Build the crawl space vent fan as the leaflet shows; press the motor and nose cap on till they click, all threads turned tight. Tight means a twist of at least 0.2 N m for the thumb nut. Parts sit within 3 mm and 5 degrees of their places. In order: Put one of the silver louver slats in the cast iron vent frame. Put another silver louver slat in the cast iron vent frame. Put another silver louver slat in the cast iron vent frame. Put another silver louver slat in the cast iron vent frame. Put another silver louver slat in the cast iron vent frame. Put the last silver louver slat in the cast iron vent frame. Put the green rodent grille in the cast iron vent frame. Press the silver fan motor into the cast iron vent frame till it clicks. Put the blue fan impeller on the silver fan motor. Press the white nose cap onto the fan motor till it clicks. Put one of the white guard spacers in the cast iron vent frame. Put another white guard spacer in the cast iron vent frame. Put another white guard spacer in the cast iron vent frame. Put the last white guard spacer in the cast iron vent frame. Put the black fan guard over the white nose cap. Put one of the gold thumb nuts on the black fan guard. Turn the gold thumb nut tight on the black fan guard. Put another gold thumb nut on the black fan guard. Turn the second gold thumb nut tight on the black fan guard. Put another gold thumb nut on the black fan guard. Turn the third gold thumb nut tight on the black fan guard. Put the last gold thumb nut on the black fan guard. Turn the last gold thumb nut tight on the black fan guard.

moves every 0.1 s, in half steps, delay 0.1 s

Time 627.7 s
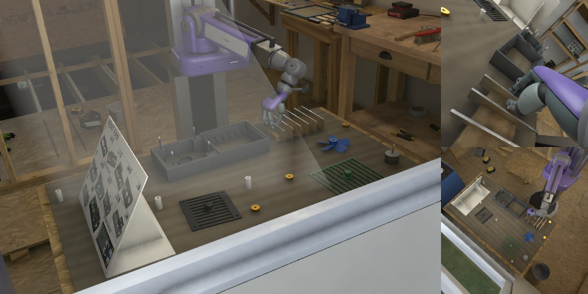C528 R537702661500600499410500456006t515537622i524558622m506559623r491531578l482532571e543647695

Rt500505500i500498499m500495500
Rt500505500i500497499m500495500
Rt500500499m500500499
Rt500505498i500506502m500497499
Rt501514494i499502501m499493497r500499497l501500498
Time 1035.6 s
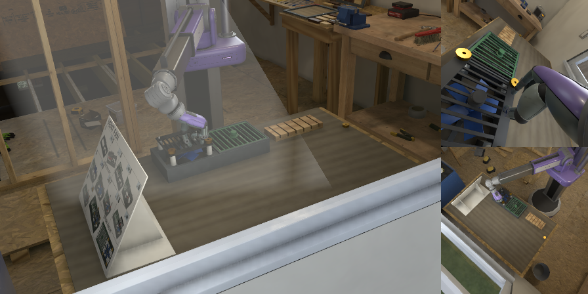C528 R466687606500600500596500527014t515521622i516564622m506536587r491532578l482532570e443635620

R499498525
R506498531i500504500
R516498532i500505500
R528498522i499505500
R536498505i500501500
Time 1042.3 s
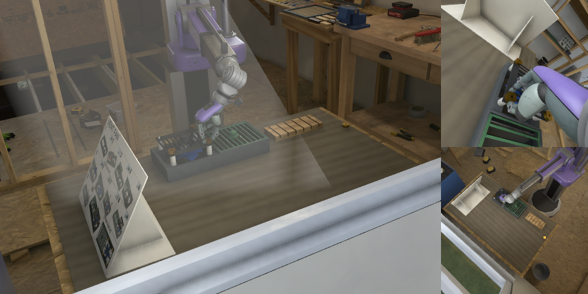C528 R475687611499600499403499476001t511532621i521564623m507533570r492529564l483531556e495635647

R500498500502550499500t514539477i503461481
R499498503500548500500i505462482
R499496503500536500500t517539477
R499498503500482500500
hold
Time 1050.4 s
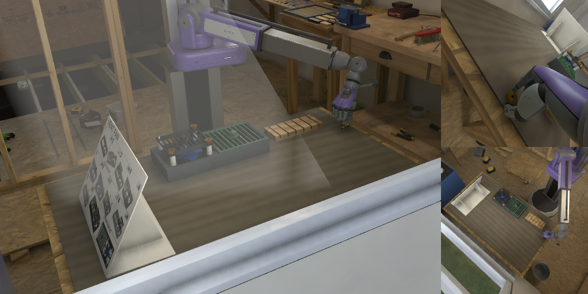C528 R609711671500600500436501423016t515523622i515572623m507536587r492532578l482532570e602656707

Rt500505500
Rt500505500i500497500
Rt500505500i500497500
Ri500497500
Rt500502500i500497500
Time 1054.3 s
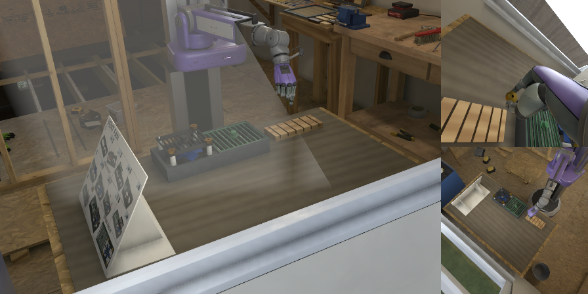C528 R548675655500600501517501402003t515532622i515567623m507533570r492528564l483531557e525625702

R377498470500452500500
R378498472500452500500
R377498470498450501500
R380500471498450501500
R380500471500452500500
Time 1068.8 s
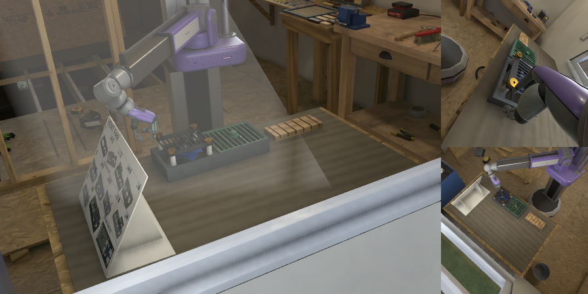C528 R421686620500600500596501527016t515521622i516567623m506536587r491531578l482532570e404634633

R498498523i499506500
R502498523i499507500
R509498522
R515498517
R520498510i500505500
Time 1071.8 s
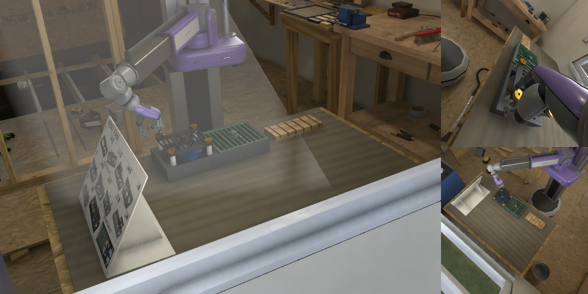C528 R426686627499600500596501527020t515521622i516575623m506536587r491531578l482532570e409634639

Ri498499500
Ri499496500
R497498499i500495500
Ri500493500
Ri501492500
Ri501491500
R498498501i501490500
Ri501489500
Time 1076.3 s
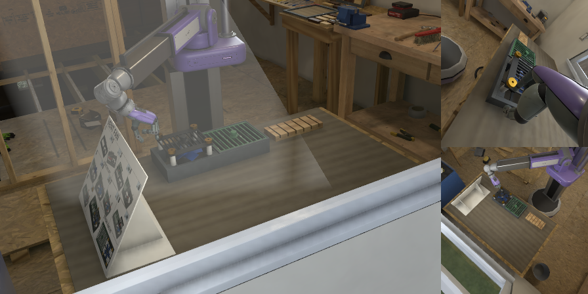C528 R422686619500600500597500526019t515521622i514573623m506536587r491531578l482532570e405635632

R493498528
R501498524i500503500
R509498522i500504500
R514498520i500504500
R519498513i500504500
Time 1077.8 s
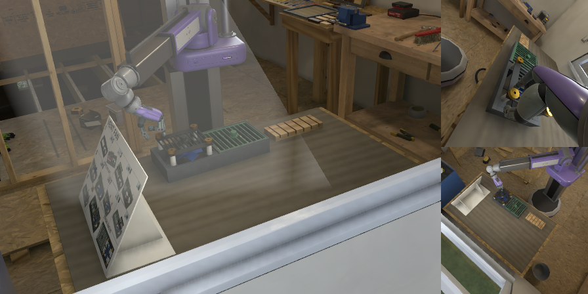C528 R427687624500600501596500527022t515521622i514580623m506536587r491531578l482532570e410635637

R498498501i500494500
R497498499i501493500
R498496492i501492500
R499496485i501490500
R495498480
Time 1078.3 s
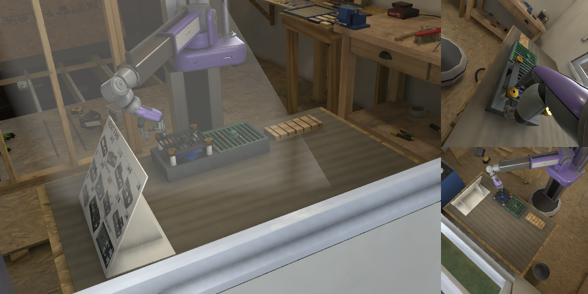C528 R427686623500600501596500527022t515521622i515579623m506536587r491531578l482532570e410635636

R489498481i501489500
R480498485i501489500
R474498492i501489499
R473498504498500501500
R476498514
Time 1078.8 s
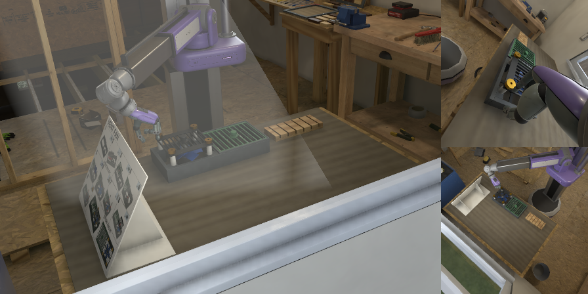C528 R424686619500600500596500526017t515521622i515570623m506536587r491531578l482532570e407635632

R483498519i500502500
R488498521i500507501
R495498522
R500498522
R507500523i500503500
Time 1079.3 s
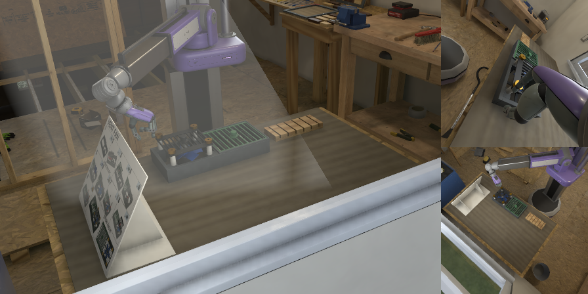C528 R420686624500600500596500526018t515521622i515571623m506536587r491531578l482532570e403635636

R514500520
R519498513
R523498507i499504500
R523498498
R520498490i498507500
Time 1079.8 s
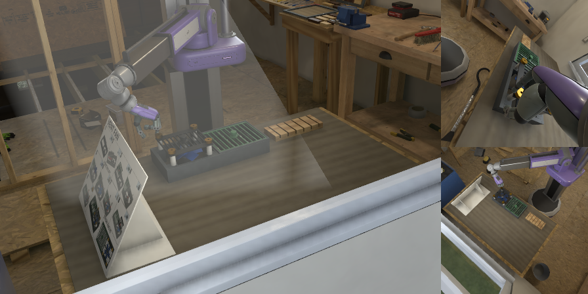C528 R424687628499600500596501527017t515521622i516570623m506536587r491531578l482532570e406635640

R515498484
R512498479i497505500
R508500476
R502500477i498497500
R496498478i499495500
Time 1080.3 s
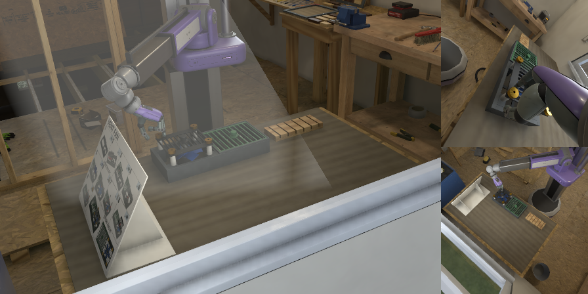C528 R427687623500600500596500527022t515521622i514580623m506536587r491531578l482532570e410635637

R489498481i500494500
R482498486i501493500
R478498495i501493500
R476498505i501493500
R477498513i501492500
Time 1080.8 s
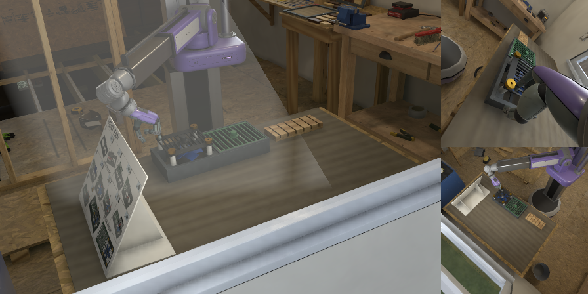C528 R424687619500600500596500526021t515521622i514578623m506536587r491531578l482532570e407635632

R481498520i502493500
R484498527i501495500
R493498528i501499500
R501500524i500503500
R509500522i500504500
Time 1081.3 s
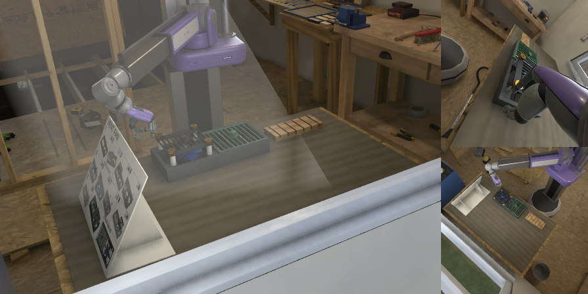C528 R420687624500600500596500526017t515521622i516569623m506536587r491531578l482532570e403635636

R514498520i500504500
R518498514i500504500
R521498507i499505500
R523498498
R520498490i498505500
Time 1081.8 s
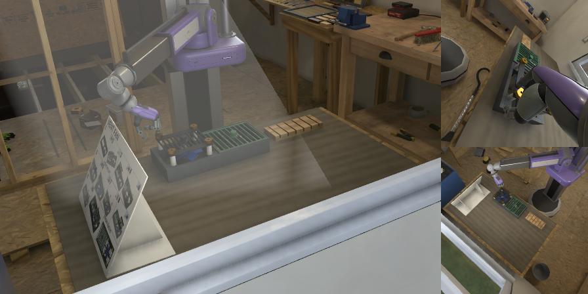C528 R424687628500600500596501527018t515521622i516572623m506536587r491531578l482532570e406635640

R515498484
R511500481i497503500
R505500487
Ri499497500
Ri499495500
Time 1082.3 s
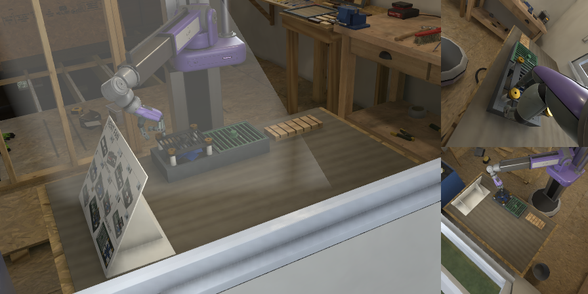C528 R427687625500600500596500527022t515521622i514580623m506536587r491531578l482532570e410635637

Ri500494500
Ri500492500
Ri500492500
Ri500491500
Ri501490500
Ri501489499
hold
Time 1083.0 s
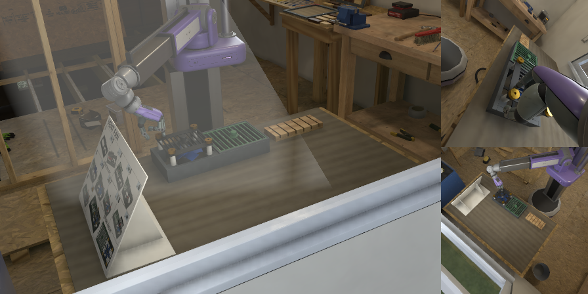C528 R427687625500600500596500527022t515521622i514578623m506536587r491531578l482532570e410635637

Ri501489499
Ri501488499
R495498498
R497498493i501487499
R497498484
R494500478i501486499
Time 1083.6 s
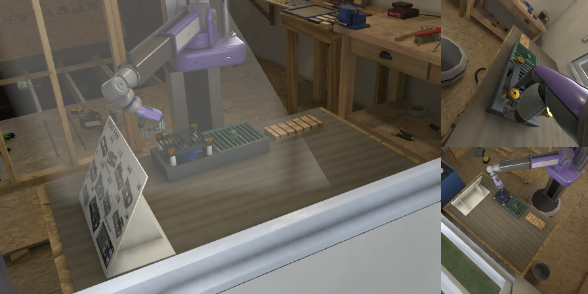C528 R428687624500600500596500527021t515521622i515577623m506536587r491531578l482532570e410635637

R487500477i501486499
R479498484i501486499
R473498491
R472498502
R474498510i501495499
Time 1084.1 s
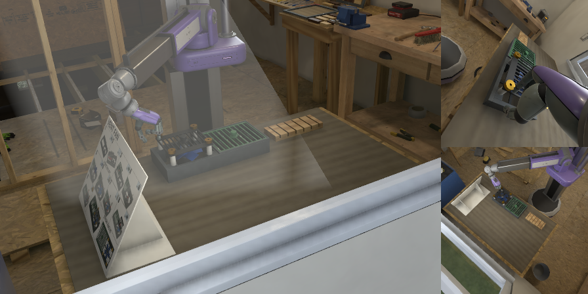C528 R425687619500600500596500526016t515521622i515568623m506536587r491531578l482532570e407635632

R481498516i500506500
R485498520i499510501
R492498524i499510501
R498498523
R506500522i500503500
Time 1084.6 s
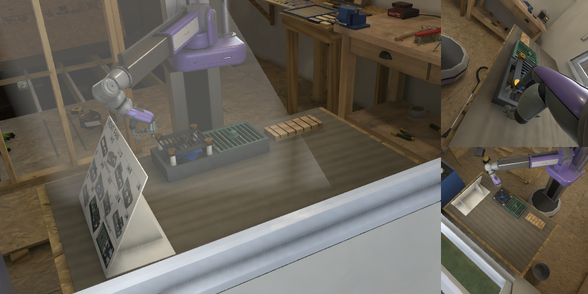C528 R420687623500600500596500526018t515521622i515571623m506536587r491531578l482532570e403635636

R512500521i500504500
R519498515i500506500
R522498509i500506500
R527498505i499507500
R530498503
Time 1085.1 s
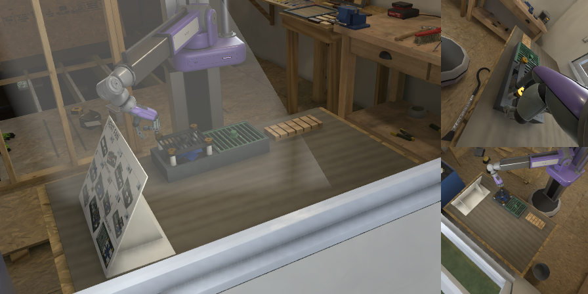C528 R423687628499600500596501527017t515521622i516570622m506536587r491531578l482532570e406635640

R529498495i498506500
R525498483t500501500
R515498484t500502500i500496500
R505500493t500508499i501491500m500500499r500500499l500501500
Rt499500500i501499500m500500499l500500501
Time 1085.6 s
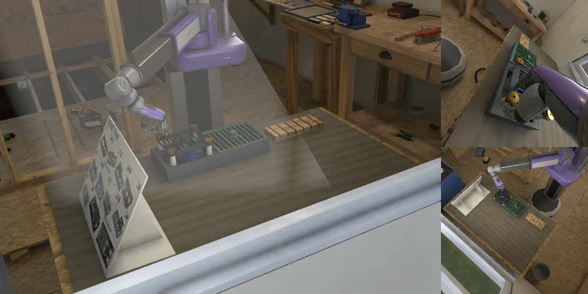C528 R430687625499600500596501527020t515521622i515577623m506536587r491531578l482532570e412635638

Rt499500500i500499500m500501500
Rt500501500i500499500m500500501l500500501
Rt501515496i501485498m500499498r500499497l501500498
Rt500499500i499502500m500499500r500500499l500501500
Rt500498501i500502501
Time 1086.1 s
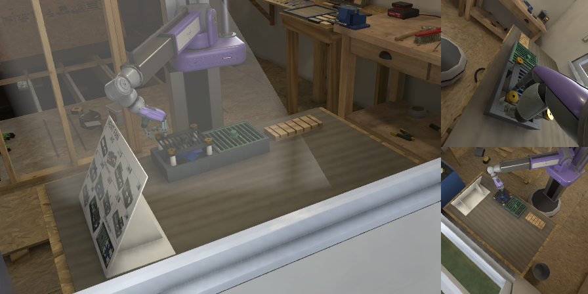C528 R430687625500600500596500527011t515527621i516570623m506536587r491532578l482532570e412635638

Rt500502500i500497500m500500499r500500499l500500501
Rt502515496i502485497m500498496r500499496l501499497
Rt500498501i500499500m500500501r500499500l500500501
Rm500501502r500500501
Rt499492502i499504501
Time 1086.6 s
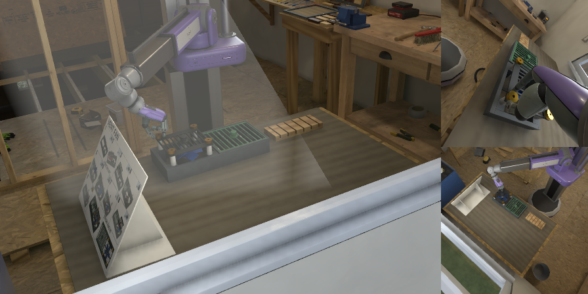C528 R430687625500600500596500527005t516531621i516568623m506535584r491531576l482532568e412635638

Rt500496500
Ri500501500
Rt500505499i500495499
R499496503t501511498i502488499m500499498r500499498l501500499
R499494503499500498500t502520495i503479496m500498496r500499496l502499497
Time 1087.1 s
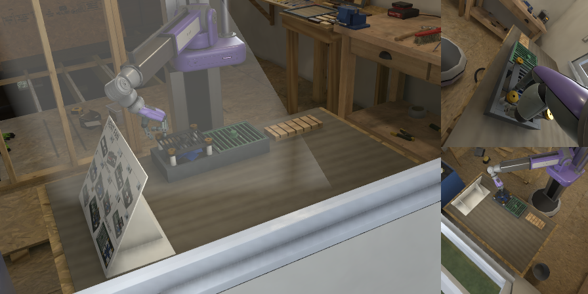C528 R430687625500600500596500527014t515525622i515570623m506537587r491531578l481532570e412635638

Rt503529488i505468490m500498496l502499496
Rt505537479i508456480m500498496r500499496l502499496
Rm500498496r500499496l502499496
Rt506537478i507455478m500498496r500499496l501499496
Rt507537479m500499496r500499496l501499496
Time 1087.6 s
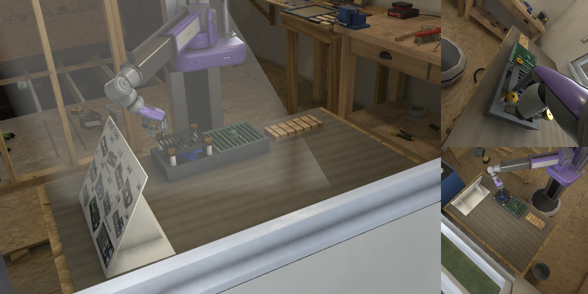C528 R430687625500600500596500527002t514533621i516566623m506534582r492530574l483531565e412635638

Rm500499496r500499496l501500496
Rt507536479i508456479m500499496r500499496
Ri508457480m500499496r500499496l500500498
R498498501500508500500i508456479m501499496r500499496l500500498
R498498501500528500500
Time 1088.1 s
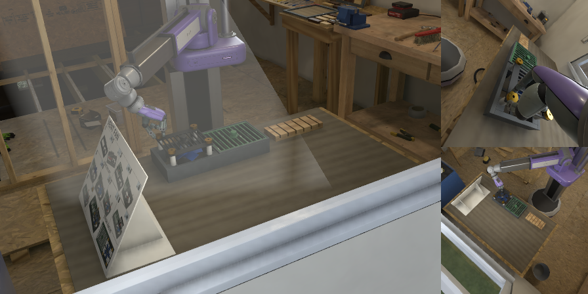C528 R430687625500600500596500527001t514533621i516566623m506532576r492529569l484530559e412635638

R498498501501544502500t508537478i509455478m500500497r500500496l500501499
R498498501501550502500
R498498501500552500500
R498498501499552498500m500501498r500501497l501500500
R498498501498552501500
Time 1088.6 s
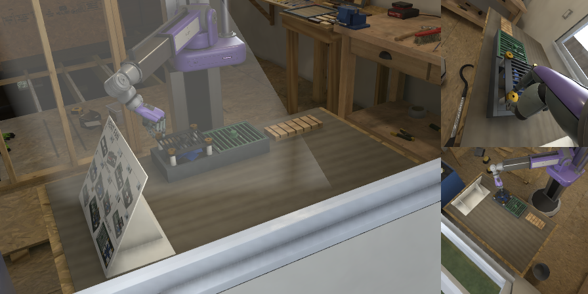C528 R430687625500600501600500490001t516533621i515566623m507532572r492528565l483531557e410635647

R499498503498552501500
R497496504498552501500
R497496504500552500500
R499498503500552500500t504536479
R498498501498550501500
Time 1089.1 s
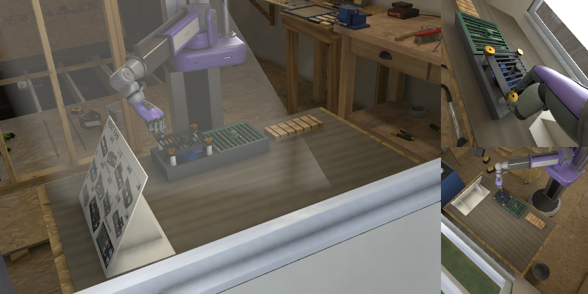C528 R430687625500600501584500445001t517534621i515567623m507533570r492529564l483531556e413635661

R499496503498550501500
R499496503498552501500
R498498501498552501500
R496496502498550501500
R498496501500550500500
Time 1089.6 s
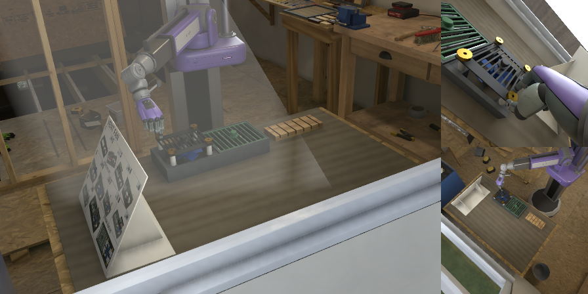C528 R430687625500600500549500413001t517533621i515566623m507533570r492529564l483531556e421635671

R498498501500552500500
R497496504499552503500
R499496503499550503500
R498498501500550500500
R498496501500550500500t502537478l500500501
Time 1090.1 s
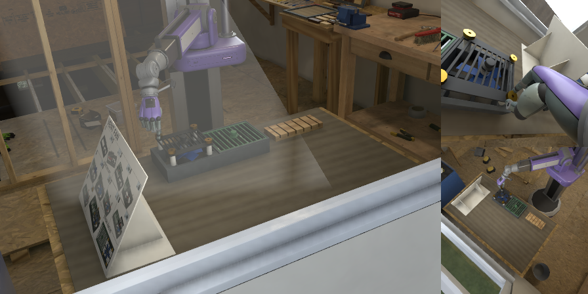C528 R430687626500600500504500400001t518533621i515566623m507533570r492529564l483531556e431635677

R496496502501550502500
R496498502501550502500
R496498502501552502500
R496496502501550502500
R496496502500550500500
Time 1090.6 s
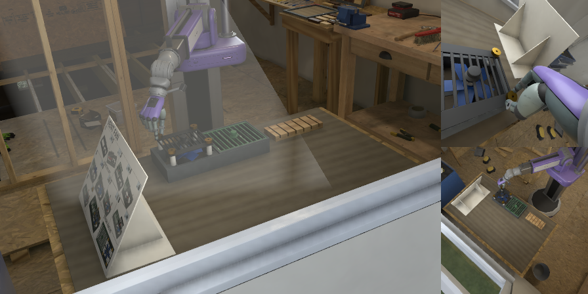C528 R430687626501600500458500409001t518533621i515565623m507533570r492529564l483531556e442635677

R496498502500552500500
R497498504501550502500
R497496504501550502500
R496496502501550502500
R496498502503552501500
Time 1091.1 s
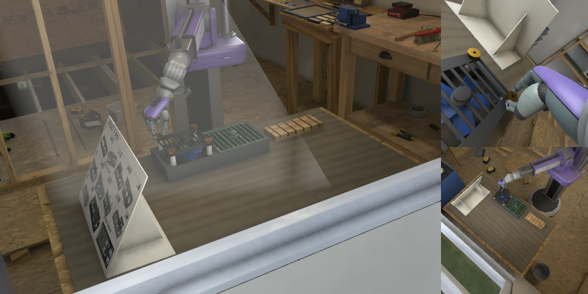C528 R431687625501600499422500438002t517532621i515565623m507533570r492529564l483531556e452635671

R497498504503552501500
R497496504503552501500
R497496504502550499500
R497498504502550499500
R495496504503552501500
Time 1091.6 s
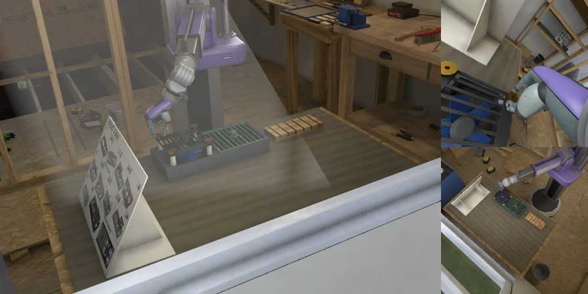C528 R431687625500600499402500481002t515532621i515565623m507533570r492529564l483531556e458635660

R495496504503552501500
R497498504502552499500
R498496505502552499500t506539478i508458479
R498496505502552499500
R498496505502552499500
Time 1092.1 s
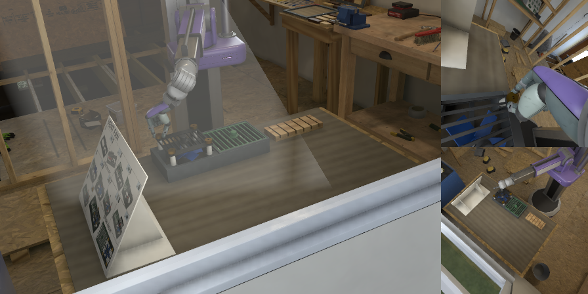C528 R431687625500600499404500528002t511532621i516564623m507533570r492529564l483531556e459635647

R499496507504546498500t512539477
R501496506504532498500
R501496506502522499500
R502496508502518499500t517539477i506460480
R502496508504518498500
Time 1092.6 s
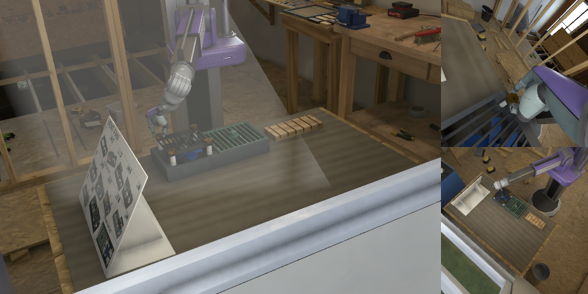C528 R430687625499600499419500559001t506532620i518562622m507533570r492529564l483531556e456635637

R503496505504518498500
R501498502500496500500t518540477i506461481
hold
Rt519540476
hold
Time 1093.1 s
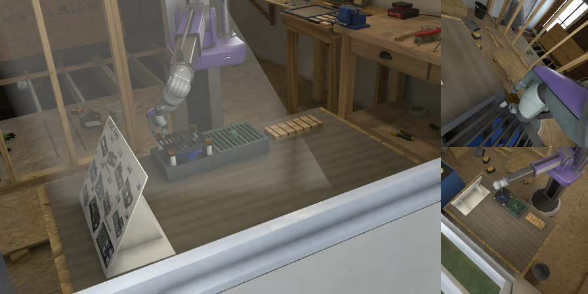C528 R430687625499600499422500563001t508531621i517563622m507533570r492529564l483531556e456635636

hold
Rt514531486i504471489r500500499
Rt504509497i501491498
Rt499500500i501500500r499500500l499500500
Rt500499500i501500500r499500500l500500499
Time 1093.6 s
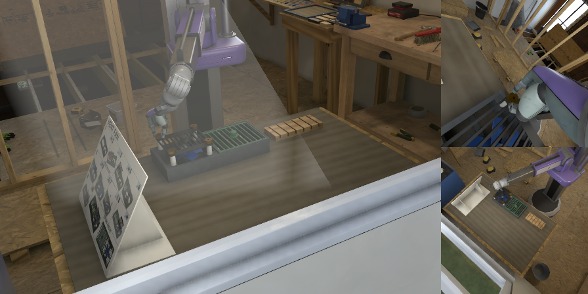C528 R430687625499600499422500562002t508531621i516564623m507533570r492529564l483531556e456635636

Ri499501500r500500499l501500500
R499498503t501500500r501500500l501500500
Rt501497499i500503500
Rt503493500i499507500m500500503r500500503l500500505
Rt506493500i499508500m500501510r499501506
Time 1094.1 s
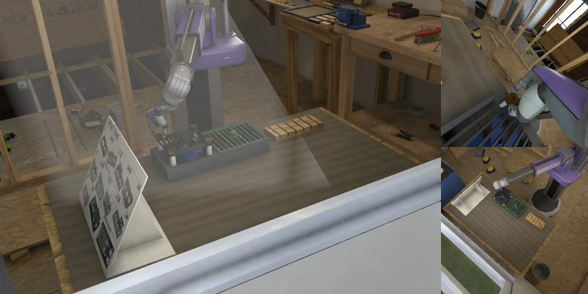C528 R430687625499600499422500563007t508527621i517567623m507533570r493529564l483531556e455635636

Rt505497501i498504500m500502509l500501510
R501498502500496500500t504497501i499503500m500501505r499500506l500501506
R502496504499480498500m499501506r499501507l500500506
R503496505501460497500m499502507r499501506l500500505
R503496505502440499500t501500500m499502507r500501503
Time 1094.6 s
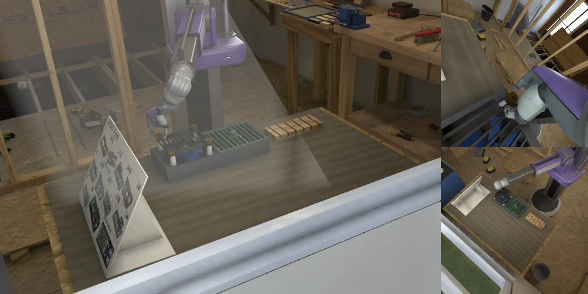C528 R430687625500600499416500554018t514521622i515574623m507534581r491530574l482531566e456635637

R503498505500428500500t501500500m500501503r500501502l500501502
R503498505498424501500m500501502r500501501l500501502
R500496504498422501500
R500496504498422501500l500501502
R497498504497422499500
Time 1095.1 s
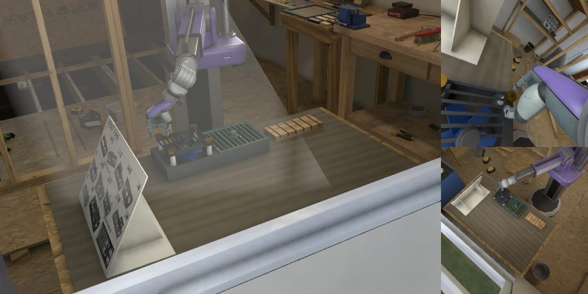C528 R431687626500600501401500490019t515521622i515574623m506536586r491531578l482532569e459635655

R497498504497424499500
R497498504497422499500t500502500i499499500
R496498502497422499500t500501500i499500500
R494498501497426499500t501512497i501488498m500499498r500499498l501500499
R496496500497442499500t500501500i500499500m500500501r500499500l500500501
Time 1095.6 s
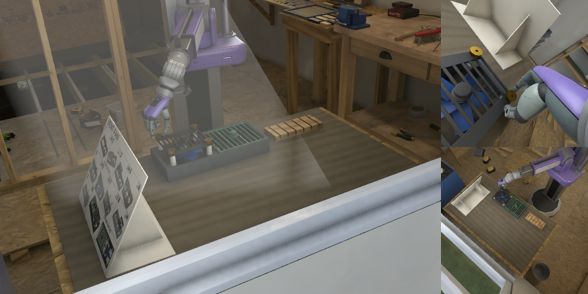C528 R430687626500600501432501426018t515522622i515574623m506536587r491532578l482532570e450634673

R497496499497460499500t501505499i501495499m501500500
R498498501497480499500t501516495i502482496m500499497r500499497l501500498
Rt503531487i505466489m500498496r500499496l502499496
R498498501500500500500t503530486i505466488m500498496r500499496
R499498503t503522491i504474492m500498496r500499496l502500496
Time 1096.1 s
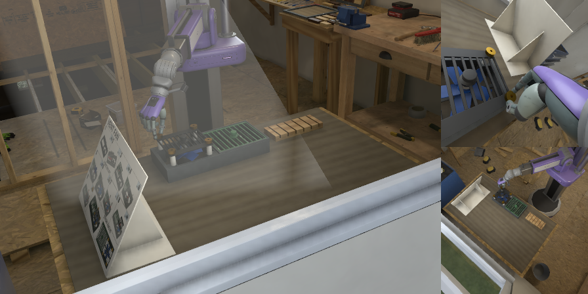C528 R430687626500600500453500412003t515532620i516566622m506535583r491530576l482531567e444634677

Rt502513496i501484496m500498496r500499496l502500496
Rt501506498i500491498m500499496r500499496
Rm500499496r500499496l501499496
R501500502502498499500t502514495i502482495m500499496r500499496l500499496
R503502501t503521491i504475492m500499496r500499496l500500497
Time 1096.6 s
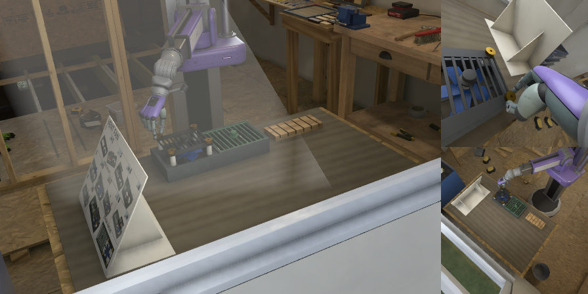C528 R430687626500600500453500412003t516531620i516567623m507533578r492529571l484531561e444634677

Rt505532483i507462483m500499496r500499496
Rt505534482i506461482m500500496r500500496l500501499
Rt506535481i506460481l500501499
Rm500500497r500500497l500500499
Rm500500497r500500497
hold
R502500504500502500500
R502500504500514500500
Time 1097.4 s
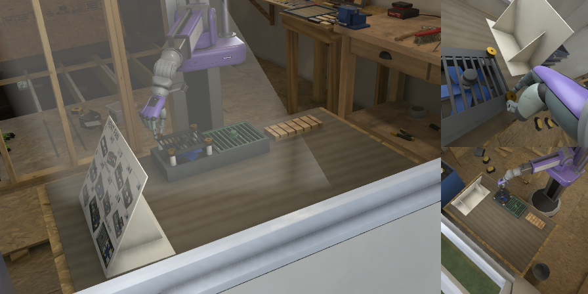C528 R430687626500600500454500411001t515533620i516566622m507532570r492528565l483531557e444634677

R501500502500524500500
R501500502500530500500
R502500504500532500500
R500500504500532500500
R501500502502530499500
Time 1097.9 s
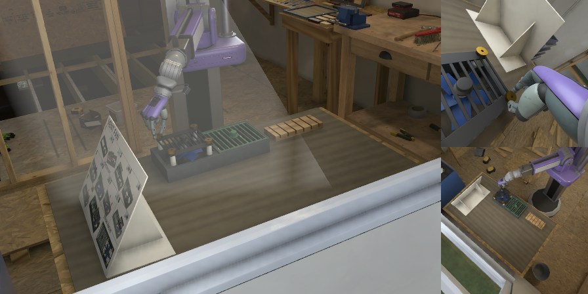C528 R430687626500600500434500425000t513534620i515565622m507532570r492528565l483531557e448634675

R504500498500530500500
R505498497500530500500
R504498498500530500500t511533481i508462482r500501498
R504500498500526500500
R505498497500516500500
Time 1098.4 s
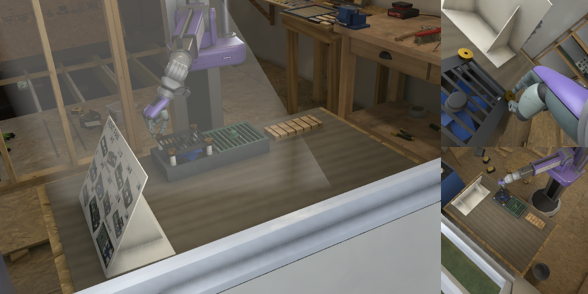C528 R430687626500600500416500445000t511534619i516564622m507532570r492528565l483531557e452634670

R505498497
hold
Rt514534480r500500498
R500498500
hold
hold
